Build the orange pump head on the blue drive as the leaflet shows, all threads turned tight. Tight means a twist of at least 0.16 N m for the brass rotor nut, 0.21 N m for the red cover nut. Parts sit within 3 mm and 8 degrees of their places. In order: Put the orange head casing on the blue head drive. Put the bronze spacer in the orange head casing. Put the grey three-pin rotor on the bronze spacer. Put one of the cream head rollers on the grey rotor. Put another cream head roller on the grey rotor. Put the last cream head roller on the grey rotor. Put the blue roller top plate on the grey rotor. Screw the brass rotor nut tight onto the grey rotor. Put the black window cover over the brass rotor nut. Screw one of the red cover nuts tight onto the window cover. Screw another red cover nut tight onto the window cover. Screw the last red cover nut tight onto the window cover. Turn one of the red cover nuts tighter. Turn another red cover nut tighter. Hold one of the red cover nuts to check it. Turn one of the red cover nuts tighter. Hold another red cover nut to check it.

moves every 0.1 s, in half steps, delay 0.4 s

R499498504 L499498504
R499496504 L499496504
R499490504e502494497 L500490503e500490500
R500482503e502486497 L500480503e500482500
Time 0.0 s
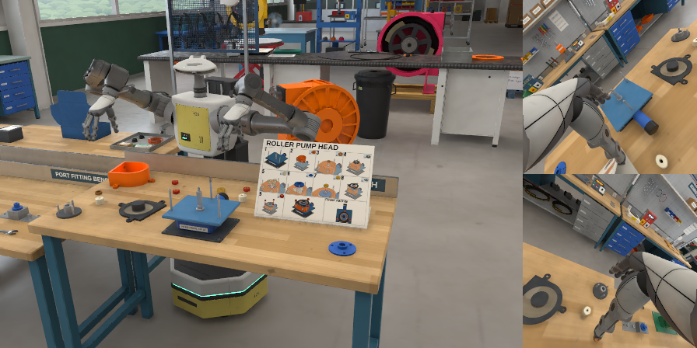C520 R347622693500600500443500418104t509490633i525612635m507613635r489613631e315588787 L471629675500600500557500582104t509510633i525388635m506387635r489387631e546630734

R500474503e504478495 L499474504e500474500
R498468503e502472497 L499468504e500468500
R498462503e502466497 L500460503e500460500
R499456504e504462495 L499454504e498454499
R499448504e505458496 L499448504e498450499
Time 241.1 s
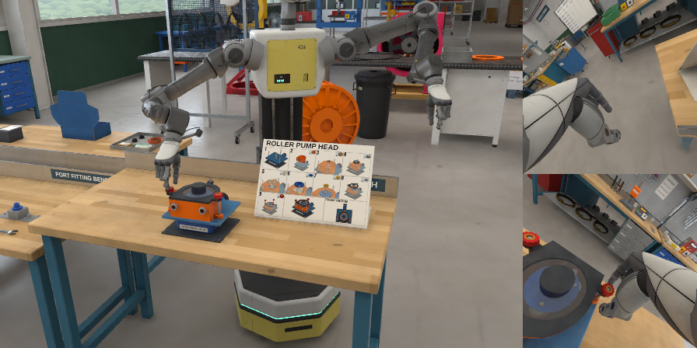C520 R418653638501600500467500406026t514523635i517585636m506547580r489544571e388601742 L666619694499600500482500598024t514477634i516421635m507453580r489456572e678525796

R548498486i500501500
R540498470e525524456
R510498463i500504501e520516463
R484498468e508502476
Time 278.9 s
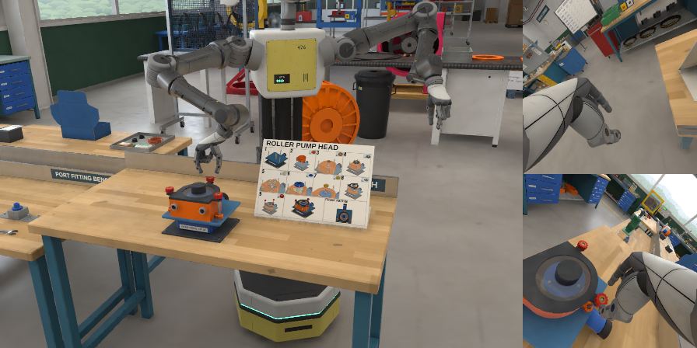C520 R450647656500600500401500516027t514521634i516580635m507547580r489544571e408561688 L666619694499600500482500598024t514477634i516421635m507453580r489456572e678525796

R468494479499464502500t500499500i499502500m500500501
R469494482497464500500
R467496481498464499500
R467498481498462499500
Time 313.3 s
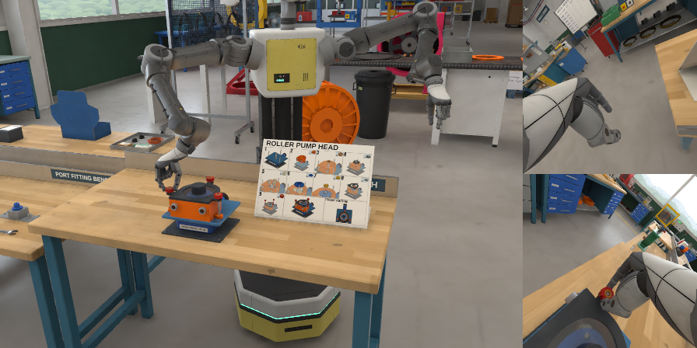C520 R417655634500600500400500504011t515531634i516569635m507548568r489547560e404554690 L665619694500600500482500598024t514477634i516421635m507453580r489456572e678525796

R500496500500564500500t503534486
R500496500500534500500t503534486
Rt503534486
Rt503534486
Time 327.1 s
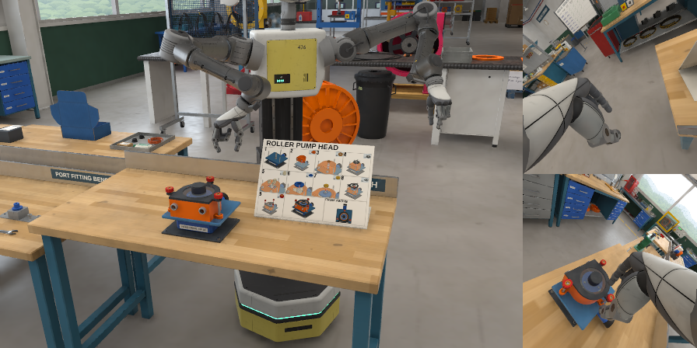C520 R470622639500600500400500497027t514520634i517581635m506547580r489544571e426539675 L666619694499600500482500598024t514477634i516421635m507453580r489456572e678525796

R499498502
hold
R499500502
hold
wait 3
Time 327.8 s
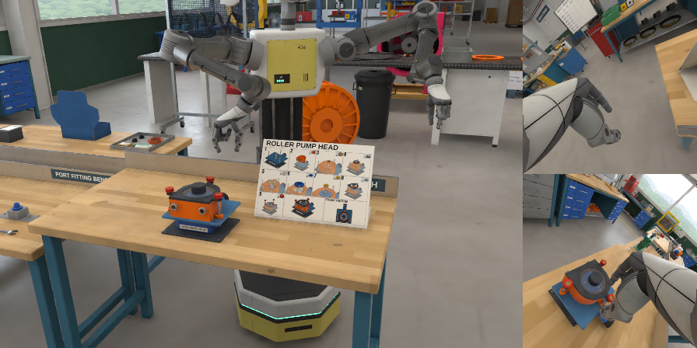C520 R470622639500600500400500497027t514520634i517581635m506547580r489544571e426539675 L666619694499600500482500598024t514477634i516421635m507453580r489456572e678525796

hold
hold
hold
hold
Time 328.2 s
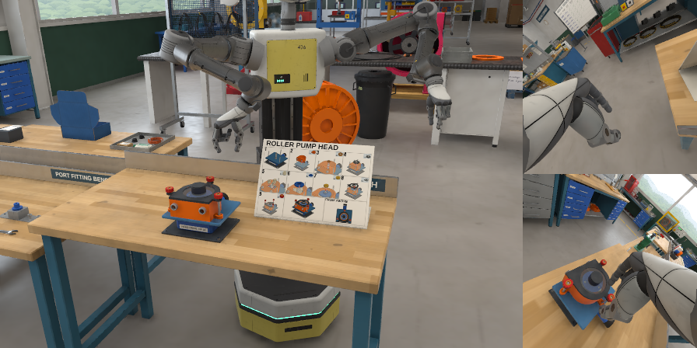C520 R470622639500600500400500497027t514520634i517581635m506547580r489544571e426540675 L666619694499600500482500598024t514477634i516421635m507453580r489456572e678525796

hold
hold
hold
hold
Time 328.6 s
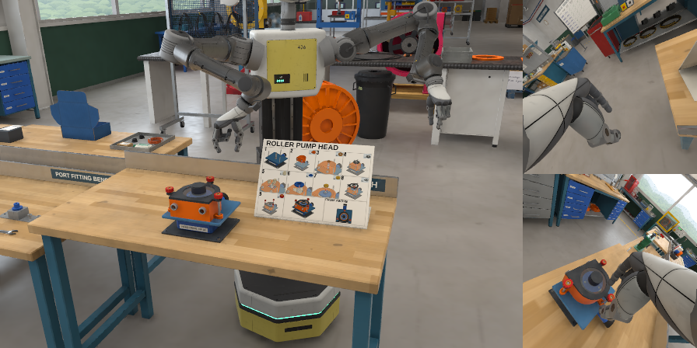C520 R470622639500600500400500497027t514520634i517581635m506547580r489544571e426540675 L666619694499600500482500598024t514477634i516421635m507453580r489456572e678525796

done
